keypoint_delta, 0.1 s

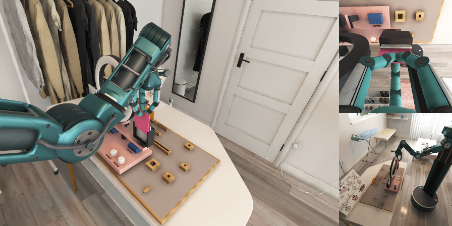R -55 301 506, -3 100 -1, 29 0 -96, 1, tips 0 -8 152, 6 4 152, -10 6 152. Base. Camera 595, 6 51 86, 99 -11 0

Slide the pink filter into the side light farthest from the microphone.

R501517499499500498497500507t500508496i490494493m511494494 B500500500
